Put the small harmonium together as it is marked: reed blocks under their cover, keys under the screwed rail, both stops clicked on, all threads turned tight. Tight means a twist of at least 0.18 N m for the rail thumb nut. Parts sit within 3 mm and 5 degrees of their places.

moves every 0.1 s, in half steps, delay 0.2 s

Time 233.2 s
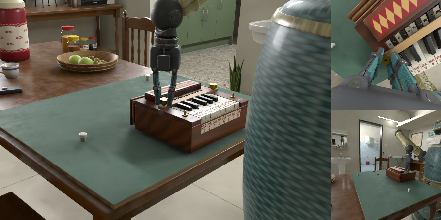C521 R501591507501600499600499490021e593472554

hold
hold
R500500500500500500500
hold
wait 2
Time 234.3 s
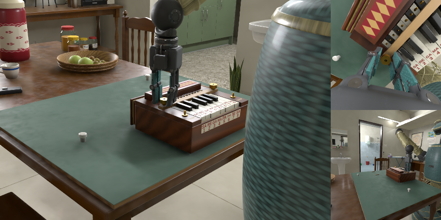C521 R501591507500600500594500465031e592470552

R500500500501464498500
R499502502501438498500
R499500502500414500500
R500500500500400500500
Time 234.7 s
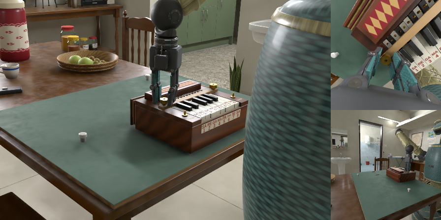C521 R501591507501600500597499477031e592471553

R501500498500394500500
R499502497500392500500
R498500499500394500500e507548533
R500500500500394500500
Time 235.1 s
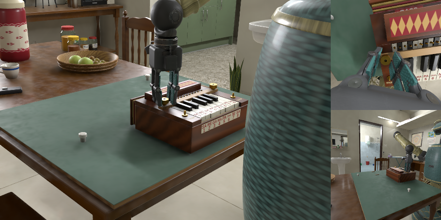C521 R501591508501600500593499536031e594480560

R500500500500394500500
R499500497500394500500
R498500499500394500500
R500502500498392499500
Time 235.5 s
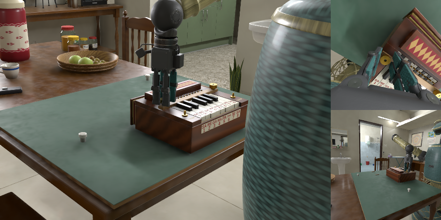C521 R501591508500600500530500595031e595489566

R500502500498392499500e501540520
R501500498500394500500
R501500498500394500500
R498500499500394500500
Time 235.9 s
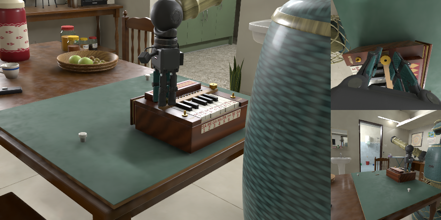C521 R500591508501600500453501588031e596497571

R498500499500392500500e499534516
R500500500500392500500
R500500500500394500500
R499500497500394500500
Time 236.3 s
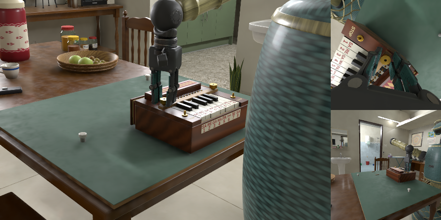C521 R500591508501600500404501528031e596504574

R499500497500392500500e500532512
R500500500500394500500
R500500500500394500500
R498500499500392500500
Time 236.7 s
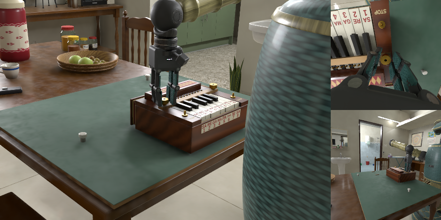C521 R500591508501600500413500451031e596510576

R499500497500392500500
R500500500500398500500e499528509
R500500500500416500500
R500500500500440500500
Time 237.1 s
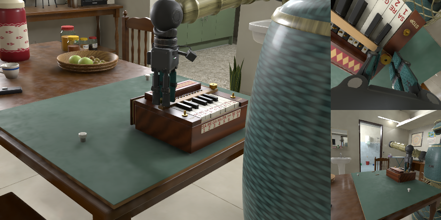C521 R500591508501600500474500403031e595515578

R501500498500470500500
hold
hold
R498500499500500500469
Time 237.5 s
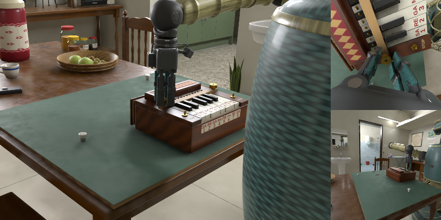C521 R501591508501600500519500402031e595518579

hold
hold
hold
R500500500500512500500
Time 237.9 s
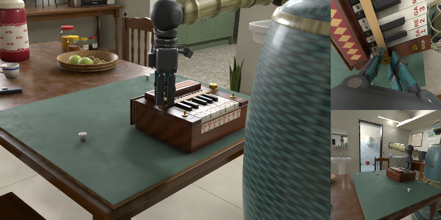C521 R500591508501600500520500402021e595518579

R500500500500536500500
R500500500500562500500
R500500500500586500500
R500500500500600500500e500482493
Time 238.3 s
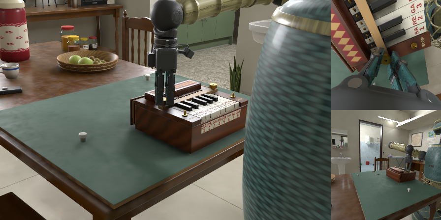C521 R500591508501600500508500400020e595517579

R500500500501604498500
R500500500500606500500
R500500500500606500500e501476491
R500500500501606498500
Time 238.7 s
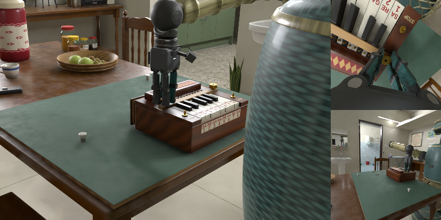C521 R500591508501600500442500419020e596513577

R500500500501608498500
R498500499501608498500e499472490
R498500499500606500500
R500500500500606500500
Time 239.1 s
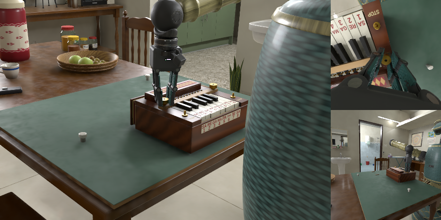C521 R501592508501600500401500485020e596507575

R500500500500608500500e499472487
R500500500501606498500
R500500500500608500500
R498500499500608500500e498470484
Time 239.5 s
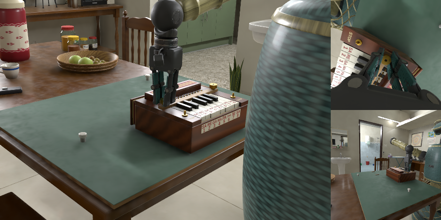C521 R501592508500600500420501559020e596501573

R499500502501606498500
R499500502500608500500
R499500502500608500500e496466481
R499500502500606500500
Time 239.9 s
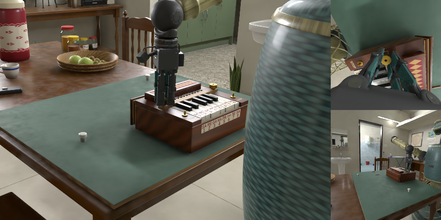C521 R501592508501600500477500597020e595494569

R499500502502606501500
R499500502503608499500
R499500502501608498500e494460472
R499500502500606500500
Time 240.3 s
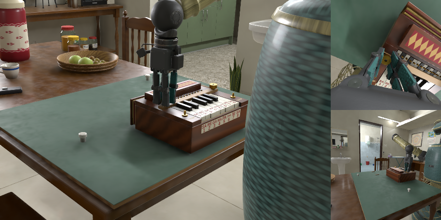C521 R501592507500600499553500585020e595486565

R499500502500606500500
R499500502503600499500
R499500502503584499500
R499500502501562498500e492474478
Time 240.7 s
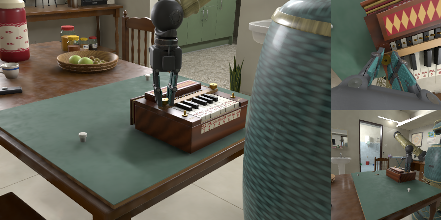C521 R501592507500600499599500512020e593477558

R501500503500532500500
hold
hold
R500500500500500500500
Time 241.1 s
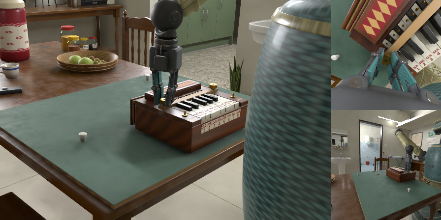C521 R501592507500600499594500466020e592471553

hold
hold
hold
R500500500500500500500
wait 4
R500500500500500500510
hold
hold
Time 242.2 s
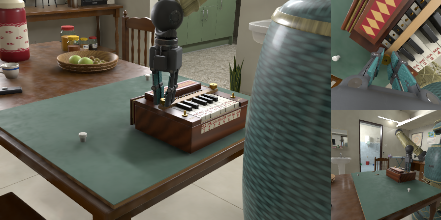C521 R501592507500600499594500465020e592471553

hold
R500500500500486500500
R499498502501460498500
R499498502501434498500
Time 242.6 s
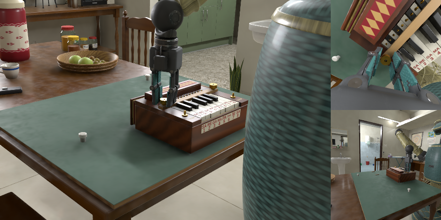C521 R501592507500600499594500465030e592471553

R500500500500412500500
R501502498500398500500
R500502500500394500500
R498500499500392500500
